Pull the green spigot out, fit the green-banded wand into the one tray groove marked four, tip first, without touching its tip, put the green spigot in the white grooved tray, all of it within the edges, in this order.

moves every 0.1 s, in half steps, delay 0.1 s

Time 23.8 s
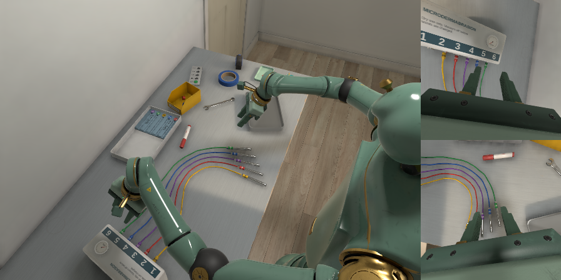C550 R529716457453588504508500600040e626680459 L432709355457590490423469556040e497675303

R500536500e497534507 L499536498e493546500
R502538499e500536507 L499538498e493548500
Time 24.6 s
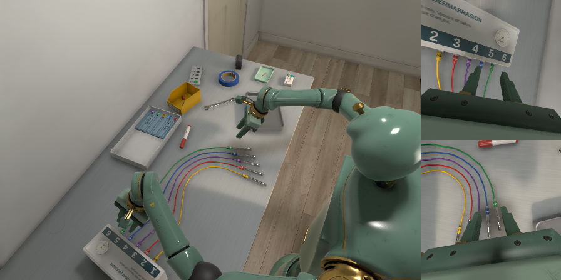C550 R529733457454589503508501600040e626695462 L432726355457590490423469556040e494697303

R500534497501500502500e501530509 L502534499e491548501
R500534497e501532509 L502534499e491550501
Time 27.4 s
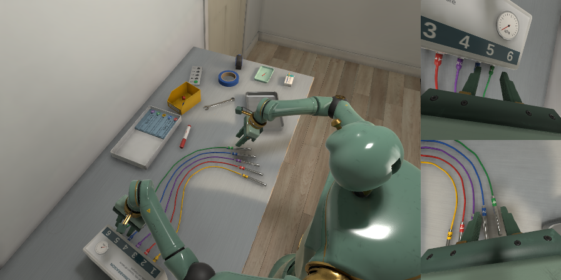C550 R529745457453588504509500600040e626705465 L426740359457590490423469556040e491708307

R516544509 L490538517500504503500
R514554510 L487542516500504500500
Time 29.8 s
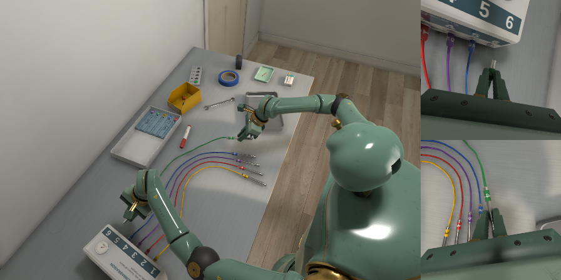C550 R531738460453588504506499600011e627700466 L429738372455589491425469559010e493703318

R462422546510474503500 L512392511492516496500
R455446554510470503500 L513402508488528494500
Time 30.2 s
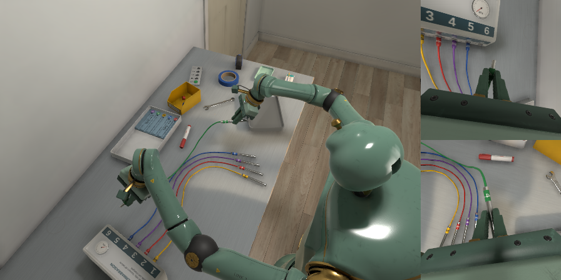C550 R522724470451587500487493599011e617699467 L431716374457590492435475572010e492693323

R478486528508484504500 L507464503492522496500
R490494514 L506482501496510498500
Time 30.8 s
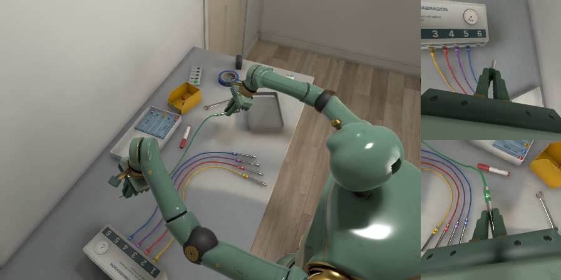C550 R518721476449586498477488597011e613699467 L433709375459591493445481581010e492690324

hold
hold
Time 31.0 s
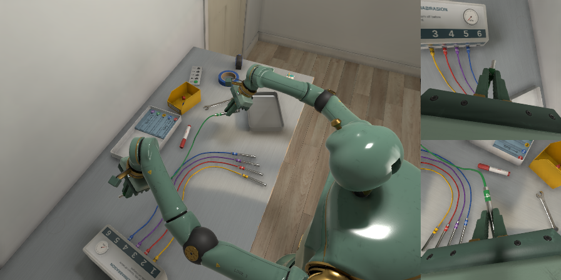C550 R518721476449586498477488597011e613699467 L433709375459591493445481581010e492690324

hold
B501495504
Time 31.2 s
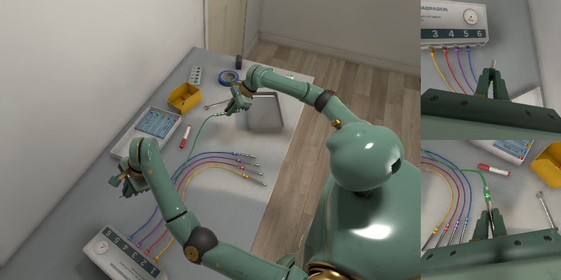C550 R518721476449586498477488597011e613699467 L433709375459591493445481581010e492690324

B501487512
B502479521
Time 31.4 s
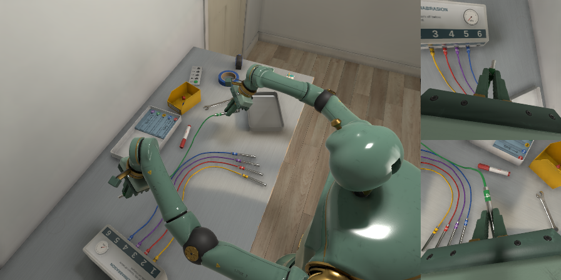C550 R517721476449586498476488596011e612699470 L433709374459591493444481580010e493690324

B504471528
B505463535
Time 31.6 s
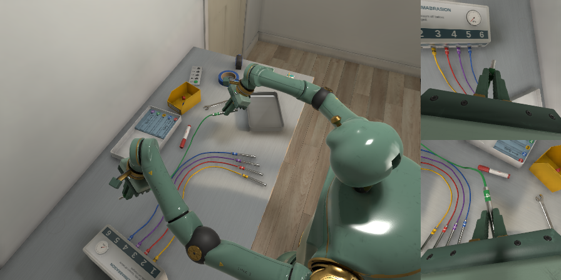C550 R514721478449586496472488595011e608699476 L434709373459591491441481578010e496690325

B505457542
B506452548
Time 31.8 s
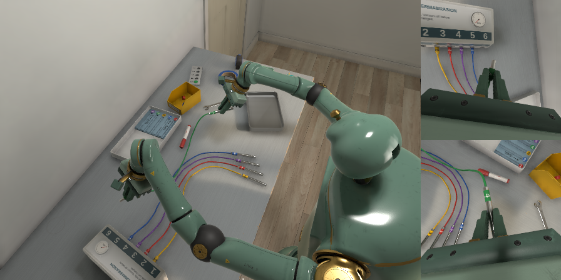C550 R508721480450586493467488594011e602699484 L434709371460591489436481575010e500690327

B507446552
B508442555
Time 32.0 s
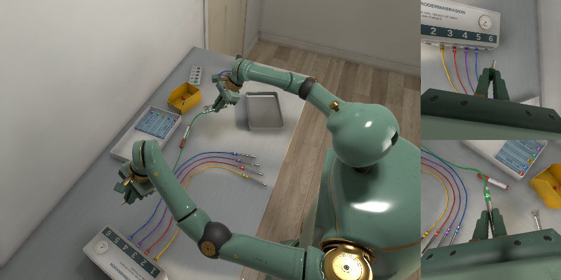C550 R502721482450586489460488591011e595699494 L436709368461591486431481570010e505690329

L501498502 B509441558
B509439560
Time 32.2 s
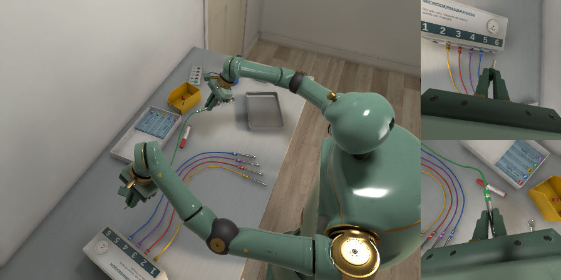C550 R493721485451586485452488587011e584699505 L438709365462591482425481563010e510690332

B509439559
B509440558
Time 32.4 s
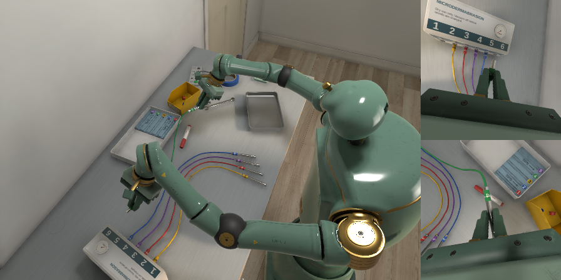C550 R484721486453586480444488582011e573699515 L440709361464591479419481556010e515690336

B508443555
B507447552
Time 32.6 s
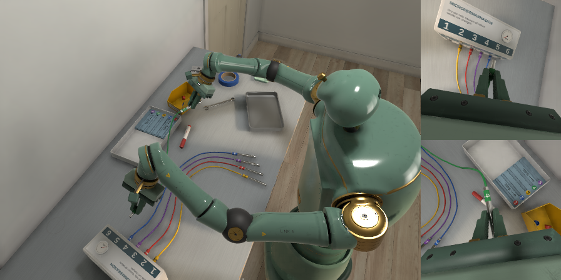C550 R475721487455586476437488577011e562699523 L443709359466591476415481549010e520690340

B507452547
B506457542
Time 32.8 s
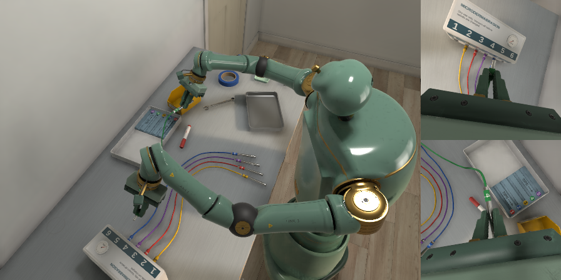C550 R468721487457586473431488572011e552699529 L446709357468591473411481542010e523690344

B505463536
B503470528
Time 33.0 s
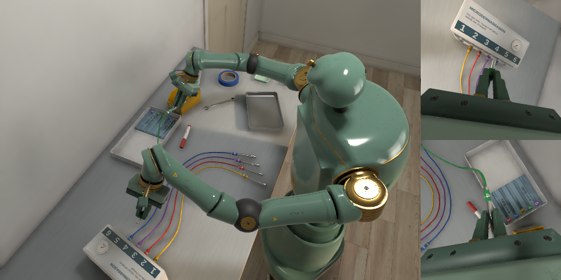C550 R461721486459586470427488567011e543699533 L447709355470591471409481536010e526690347

B502479521
B502487513
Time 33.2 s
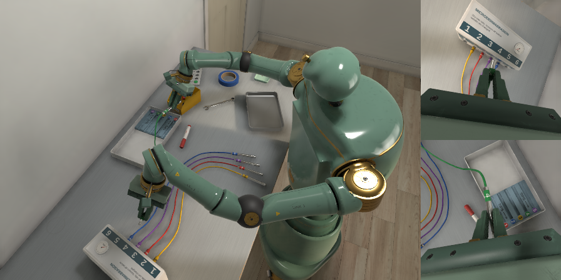C550 R458722486460586468424488564011e538699536 L449709354471591470407481532010e527690348

hold
hold
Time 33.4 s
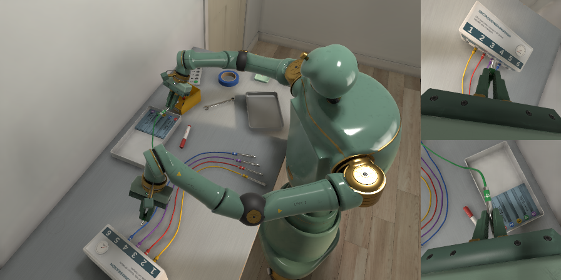C550 R456721485461586468423488563011e537699536 L449709354471591470407481531010e527690349

hold
hold
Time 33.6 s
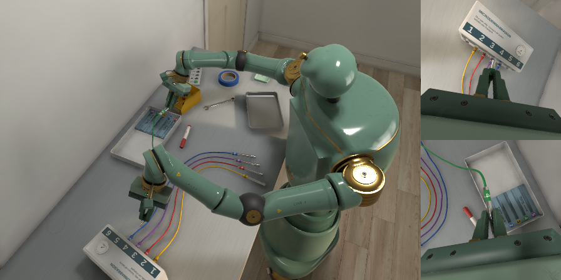C550 R456721485461586468423488563011e537699536 L449709354471591470407481531010e527690349

hold
hold
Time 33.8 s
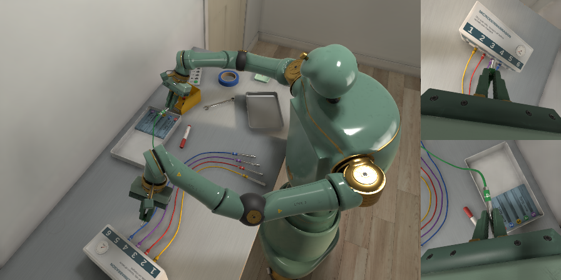C550 R456721486461586468423488563011e537699536 L449709354471591470407481531010e527690349

hold
hold
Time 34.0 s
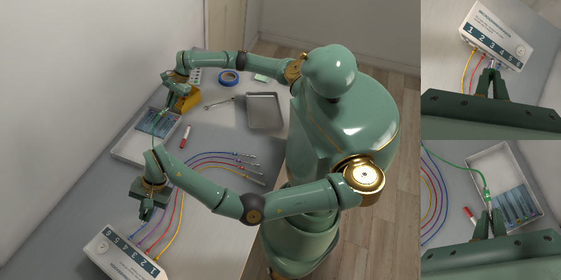C550 R456721486461586468423488563011e537699536 L449709354471591470407481531010e527690349

hold
hold
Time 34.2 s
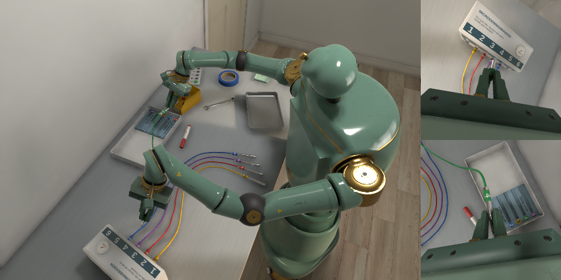C550 R456721486461586468423488563011e537699536 L449709354471591470407481531010e527690349

hold
R479502512501496502500 L504498509499508498500
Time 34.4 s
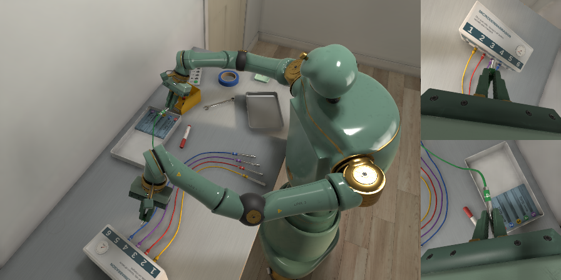C550 R456721485461586468423488563011e537699536 L449709354471591470407481531010e527690349

R453508523501490504500 L505498518495516496500
R431514534500484507500 L507500527493526493500
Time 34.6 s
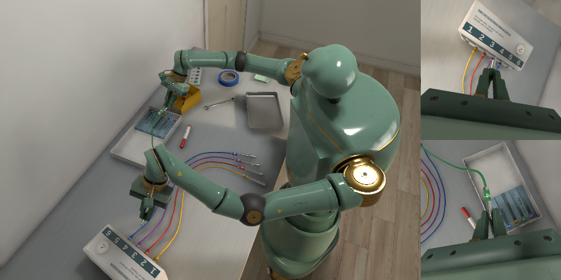C550 R451722488461586467421487560011e535700534 L450709355470591470409483537010e527690350

R417522541501482509500 L510500535490532490500
R417536541502484510500 L513500540489536488500
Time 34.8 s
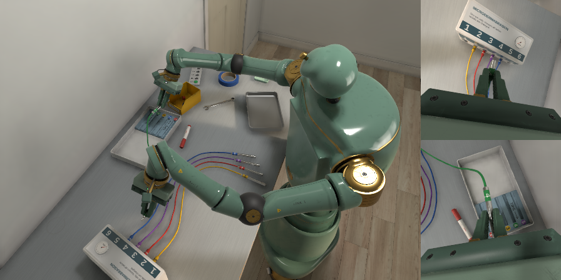C550 R442725493462585464417485554011e530700528 L451709359470591470414488549010e527691351

R429554535502486510500 L513500540489538488500
R451570524503490508500 L511498536490534490500
